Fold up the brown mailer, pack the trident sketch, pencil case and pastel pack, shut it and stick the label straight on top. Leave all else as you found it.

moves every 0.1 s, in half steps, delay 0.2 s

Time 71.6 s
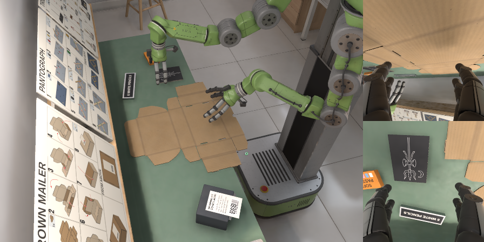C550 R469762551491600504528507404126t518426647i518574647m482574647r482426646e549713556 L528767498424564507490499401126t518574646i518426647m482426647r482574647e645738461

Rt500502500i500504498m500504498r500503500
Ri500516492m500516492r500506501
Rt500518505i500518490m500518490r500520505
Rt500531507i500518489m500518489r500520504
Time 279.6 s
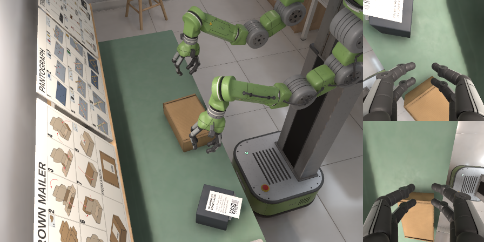C550 R500744531484599494592517536033t518476646i518524646m482524647r482476647e577714555 L516744424474594479404478519033t518524647i518476646m482476646r482525646e603710459

L493512449465502507500
L493512447461504509500
L490506447458506509500
L488500450454508511500
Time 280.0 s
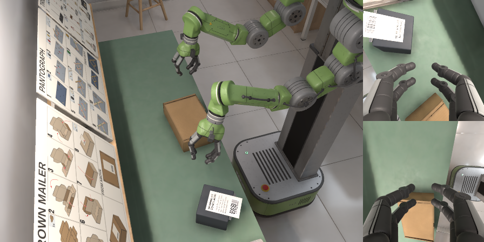C550 R500744531484599494592517536033t518476646i518524646m482524647r482476647e577714555 L515747414471587460405479524033t518524647i518476646m482476646r482525646e605714460

L484494454451510511500
L480488462450514512500
L478482471449520514500
L476476479447526513500
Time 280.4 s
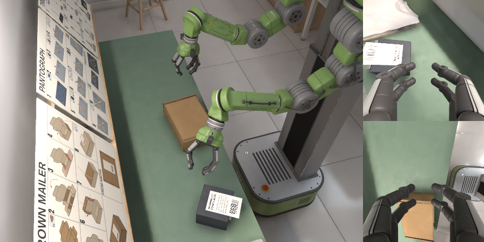C550 R500744531484599494592517536033t518476646i518524646m482524647r482476647e577714555 L511746402461565435409483538033t518524647i518476646m482476646r482525646e609719462

L475470486444530510500
L477460490439536506500
L480456493438538499500
L484452494434540494500
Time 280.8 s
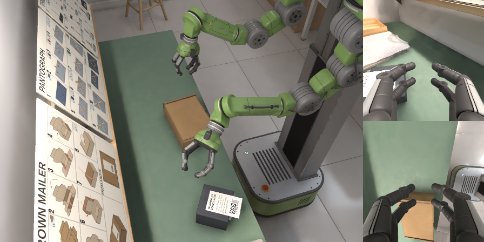C550 R500744531484599494592517536033t518476646i518524646m482524647r482476647e577714555 L505740398443535425420497560033t518524647i518476646m482476646r482525646e615724464

L487454500431540491500
L492460506433540490500
Re502492501 L495470512435540489500
L499482517442540490500
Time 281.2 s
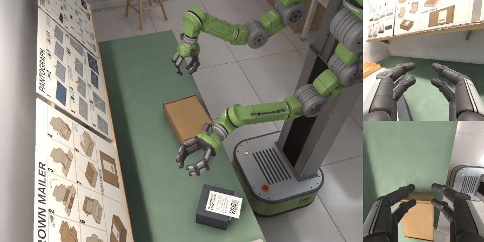C550 R500744531484599494592517536033t518476646i518524646m482524647r482476647e577714555 L501730398425506435440533573033t518524647i518476646m482476646r482525646e621726465

L503498521451540490500
L507510519464542493500
L512524510484542497500
L515530492515540505500e496508483
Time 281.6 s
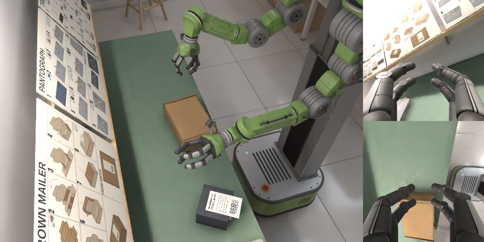C550 R500744531484599494592517535033t518476646i518524646m482524647r482476647e578713555 L500729403409493458463561570033t518524647i518476646m482476646r482525646e625728465

L519532472543536511500e485508474
L522530459561530512500e480506467
L526524454567526510500e482498466
Re498498499 L532524454571522506500e483500464
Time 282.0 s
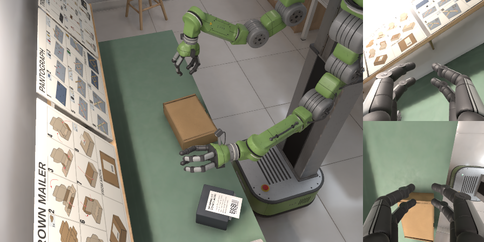C550 R500744531484599494592517536033t518476646i518524646m482524647r482476647e578714555 L503734400402494479478546586033t518524647i518476646m482475646r482525646e623730460

L539520454571520503500
L544522458570520502500
L548520459569520499500
L551520462568518497500
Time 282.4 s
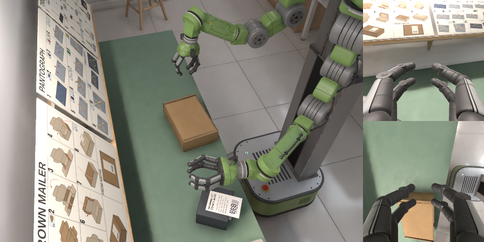C550 R500744531484599494592517536033t518476646i518524646m482524647r482476647e578714555 L509740391400497492492498600033t518524647i518476646m482475646r482525646e621729453

L555520463566516493500
L557520467562514492500
L560516467560514491500
L563518472557512488500
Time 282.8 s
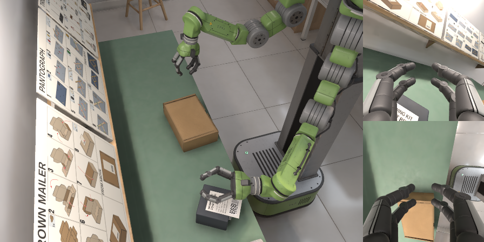C550 R500744531484599494592517536033t518476646i518524646m482524647r482476647e578714555 L521745382400500505504448585033t518524647i518476646m482475646r482525646e621726445

L563516475556510487500
L561516478551510486500
L561516481549508486500
L560514483543508487500
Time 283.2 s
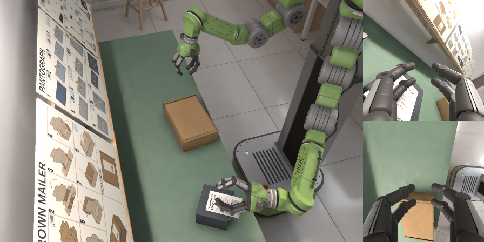C550 R500744531484599494592517536033t518476646i518524646m482524647r482476647e578714555 L534749377401505514504419558033t518524647i518476646m482475646r482525646e622724438

L559518487541506485500
L554516489537506487500
L550514490534504487500m500496501
L546512492530504489500m500495501
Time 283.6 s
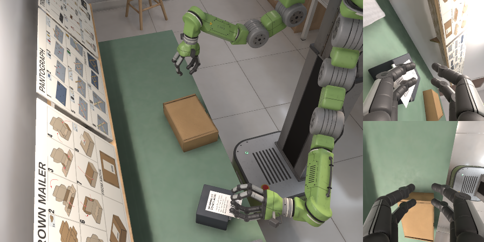C550 R500744531484599494592517536033t518476646i518524646m482524647r482476647e578714555 L545752374402509519498406535033t518524647i518476646m482479646r482525646e625721432

L541506493528502489500m500498500
L535504496522502490500m500500499
L531504498518502492500m500501500
L525504498514502493500
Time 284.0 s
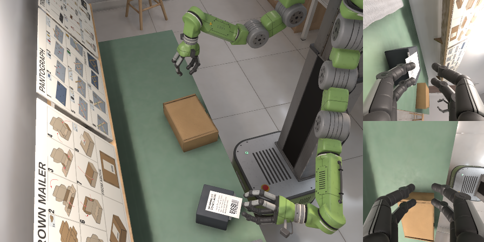C550 R500744530484599494592517536033t518476646i518524646m482524647r482476647e578714555 L554755372404512524490401512033t518524647i518476646m482475646r482525646e627719428

L520502498510500495500
L513502500508500497500
hold
hold
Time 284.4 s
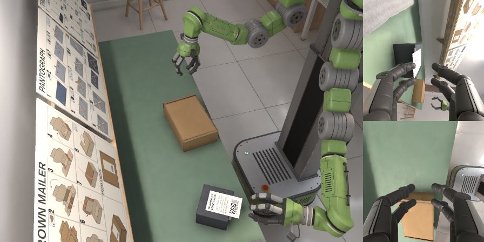C550 R500744530484599494592517536033t518476646i518524646m482524647r482476647e578714555 L558756371404514525487401505033t518524647i518476646m482475647r482525646e628718426

hold
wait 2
L502498504
hold
hold
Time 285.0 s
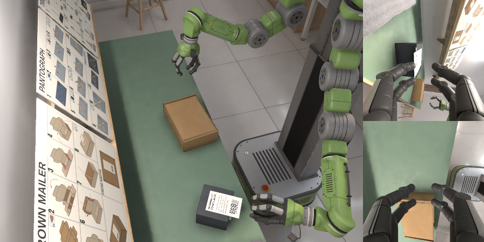C550 R500744530484599494592517536033t518476646i518524646m482524647r482476647e578714555 L559756371404514525487401503033t518524647i518476646m482476647r482525646e628718426

hold
L488518508t500499500m500501500
L474538512500502500500t500492498i500511497m500512497r500489497
L463538516t500498500i500502500m500502500r500498500
L461522514t500494498i500508498m500509498r500492498
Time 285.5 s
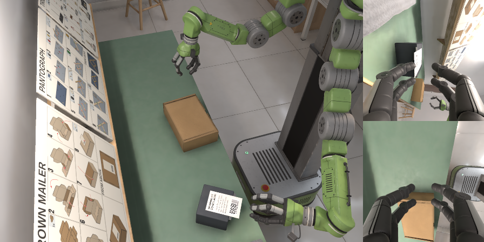C550 R500744531484599494592517536033t518476646i518524646m482524647r482476647e578714555 L556760373404514526487401503028t518522646i518478646m482479646r482522646e627718425

L460512516t500502501i500498501m500497501r500502501
L463502513i500498501r500502501
L477498509
hold
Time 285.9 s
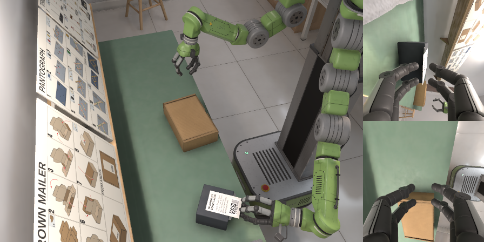C550 R500744530484599494592517536033t518476646i518524646m482524647r482476647e578714555 L548763375405514526487401503024t518520646i518481646m482481646r482520646e624719425

L502498501
hold
hold
hold
Lt500495500i500504500m500504500r500496500
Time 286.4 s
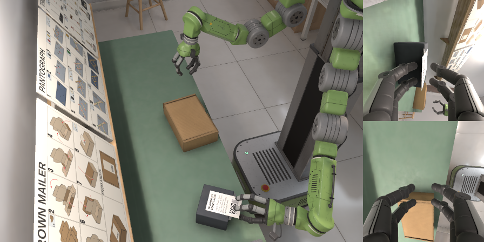C550 R500744530484599494592517536033t518476646i518524646m482524647r482476647e578714555 L547763375404514526487401503026t518521647i518479646m482479646r482521646e623719425

hold
Lt500495500i500505500m500504500r500496500
Lt500495500i500505500m500504500r500496500
Lt500495500i500504500m500504500r500496500
Lt500495500i500505500m500504500r500496500
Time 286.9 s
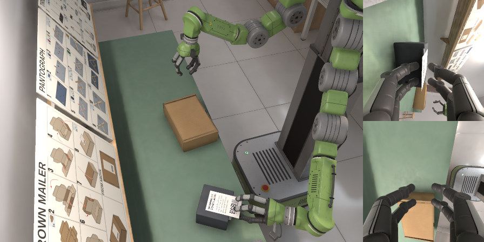C550 R500744530484599494592517536033t518476646i518524646m482524647r482476647e578714555 L547763375404514526487401503014t518515647i518484646m482484646r482516646e623719425

Lt500495500i500505500m500505500r500495500
Lt500495500i500505500m500505500r500495500
Lt500495500i500505500m500505500r500495500
Lt500496500i500505500m500505500r500495500
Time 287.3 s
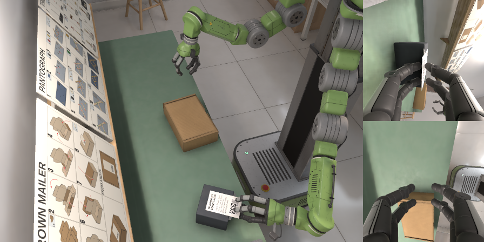C550 R500744530484599494592517536033t518476646i518524646m482524647r482476647e578714555 L547763375404514526487401503002t518508647i518490647m482489646r482511646e623719425

Lt500499500i500505500m500505500r500495500
Lt500497498i500504498m500503498r500497498
Lt500491495i500511494m500509495r500490495
Lt500486493i500517491m500516491r500484491
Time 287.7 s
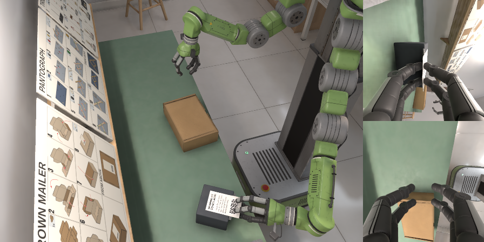C550 R500744530484599494592517536033t518476646i518524646m482524647r482476647e578714555 L547763375404514526487401503000t518506647i518493647m482493646r482507646e623719425

Lt500485493i500518490m500518491r500483491
Lt500486493
hold
hold
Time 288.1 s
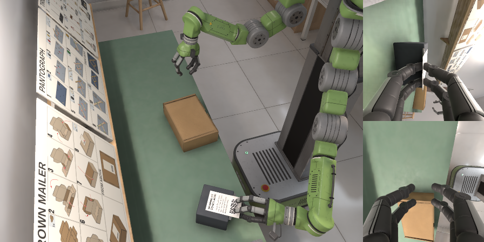C550 R500744531484599494592517536033t518476646i518524646m482524647r482476647e578714555 L546763376404514526487401503000t518505646i518494646m482494645r482505645e623719426

hold
R485498466502500494500t500505500i500495500m500495500r500505500 L511496499
R466500429505498488500t500510500i500490500 L521492497
R456498410505498485500t500505500i500495500m500495500r500505500 L529490493
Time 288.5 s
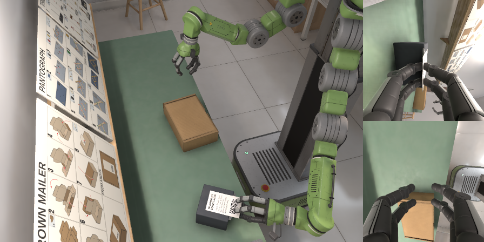C550 R499744528485599495592516536031t518477646i518524646m482523647r482477647e576713554 L547763376404514526487401503000t518505646i518494646m482494645r482506645e623719425

R456500410505498485500t500505500i500495500m500495500r500505500 L533488492
R459498410505496485500i500497500m500495500r500505500 L535484493
R462498415505496488500t500504499i500494498m500495498r500506498 L534476495
R476496448502498494500t500513495i500481493m500482493r500518493 L529460493
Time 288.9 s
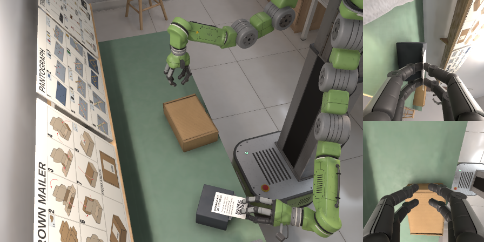C550 R490744509497600499593503538015t518485647i518516647m482517647r482483647e559704542 L553761374404514526486401503000t518505646i518494646m482494645r482506645e626718426

R492496482t500500501i500500501m500499500r500501500 L527446496
Ri500505502 L523434498
Rt500494502m500507503 L521430500
Ri500504501 L520430498
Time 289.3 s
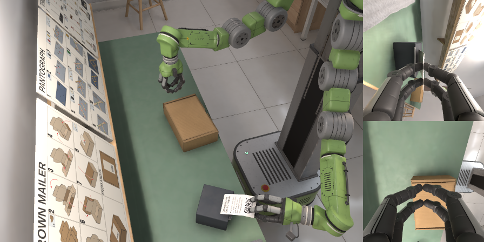C550 R487744502500600501592500539007t518488646i518511646m482511645r482489645e554700537 L558752372404514526486401503000t518505646i518494646m482494645r482506645e629717429

L515436497
R500500500 L510458498
hold
hold
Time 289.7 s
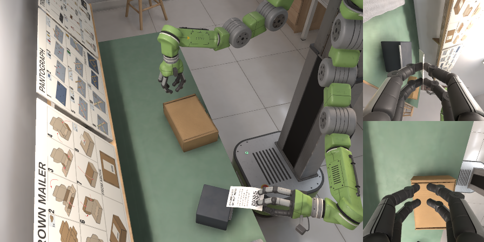C550 R487744502500600500592500539013t518486646i518514647m482514646r482486646e554700537 L562740371404514526486401503000t518505646i518494646m482494645r482506645e630715430

hold
hold
hold
R502500504
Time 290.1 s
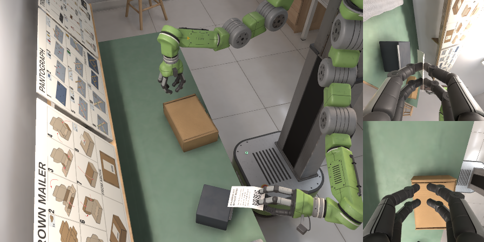C550 R487744502499600500592500539013t518486646i518514647m482514646r482486646e554700537 L562740371404514526487401503000t518505646i518494646m482494645r482506645e630715430

R500500506
hold
hold
hold
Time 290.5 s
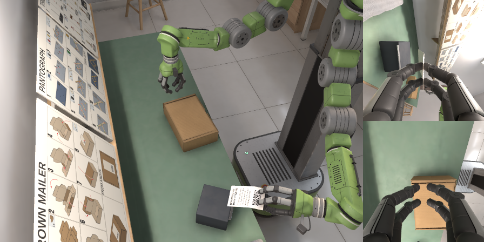C550 R487744503500600500592500539013t518486646i518514647m482514646r482486646e554700537 L561740371404514526487401503000t518505646i518494646m482494645r482506645e630715430

hold
L495496503
L484496507
L470494511498498499500
L456492515
L443490520500496500500
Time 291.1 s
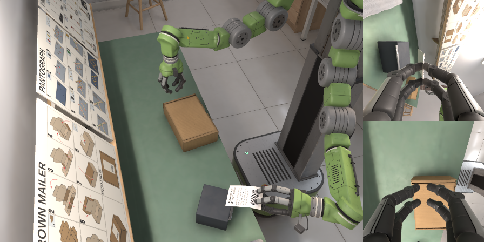C550 R487744503499600500592500539013t518486646i518514647m482514646r482486646e554700537 L557739372404514526486401504000t518505646i518494646m482494645r482506645e629715431

L432490524500496500500
L421490527500494500500
L410490534500492500500
L404490542500492500500
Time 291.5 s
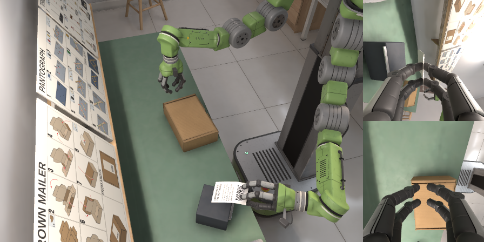C550 R487744503499600500592500539013t518486646i518514647m482514646r482486646e554700537 L542737377404515523486401503000t518505646i518494646m482494645r482506645e625716435

L397492549498490499500
L394494557498488499500
Re498502499 L393498567498486499500e481500544
L395500576500486500500e482500545
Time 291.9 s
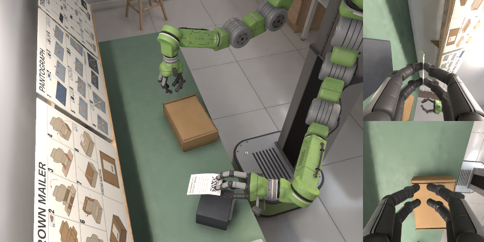C550 R487744503500600500592500539013t518486646i518514647m482514646r482486646e554700537 L520736387403516516484401502000t518505646i518494646m482494645r482506645e620718442

Re498502499 L400504583500484500500e488500548
L406508591500482500500
L413510599498480499500
L423508608498480499500
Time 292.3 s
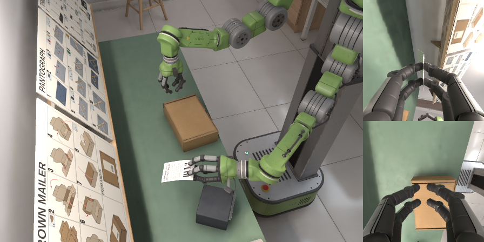C550 R487744503500600500592500539013t518486646i518514647m482514646r482486646e554701537 L500738403402516506484401500000t518505646i518494646m482494645r482506645e617718451

L435506613500482500500
L448504619500482500500
L463506621500482500500
L475502621500482500500
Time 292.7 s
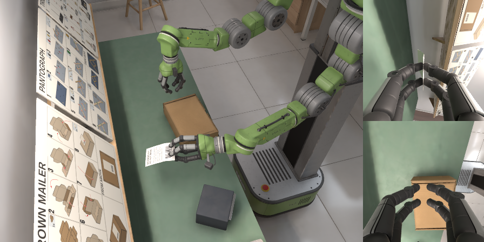C550 R487744503500600500592500539013t518486646i518514647m482514646r482486646e554701537 L488739423402517494483402499000t518505646i518494646m482494645r482506645e618718461

L489500612500484500500i500519490m500516492r500485493
L502498596500488500500
Re498498499 L511502586500490500500e512488520
L516502580501490498500
